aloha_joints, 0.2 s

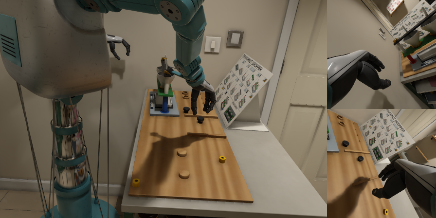R joints 47 96 -92 123 12 -35 88, 309 -449 146, 0 0 -100, 98 -21 0, 39, tips 15 20 125, 21 74 125, 4 73 125. L joints 4 43 -25 126 20 -45 23, 439 179 213, 38 -18 -91, -82 39 -42, 39, tips 15 -20 125, 21 -73 126, 4 -74 125. Torso joints 488. Base. Camera -442 -932 532, 68 61 -41, 69 -72 7
[0.078, 0.751, -0.433, 2.198, 0.350, -0.780, 0.408, 0.40, 0.015, -0.020, 0.125, 0.021, -0.073, 0.126, 0.004, -0.074, 0.125, 0.816, 1.678, -1.606, 2.152, 0.213, -0.613, 1.542, 0.40, 0.015, 0.020, 0.125, 0.021, 0.074, 0.125, 0.004, 0.073, 0.125, 0.488, 0.000, 0.000, 0.000]

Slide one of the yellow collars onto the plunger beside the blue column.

[0.073, 0.759, -0.430, 2.199, 0.351, -0.776, 0.408, 0.41, 0.015, -0.020, 0.125, 0.021, -0.074, 0.125, 0.004, -0.074, 0.125, 0.795, 1.695, -1.668, 2.040, 0.099, -0.536, 1.716, 0.40, 0.015, 0.020, 0.125, 0.021, 0.074, 0.125, 0.004, 0.073, 0.125, 0.488, 0.000, 0.000, 0.000]
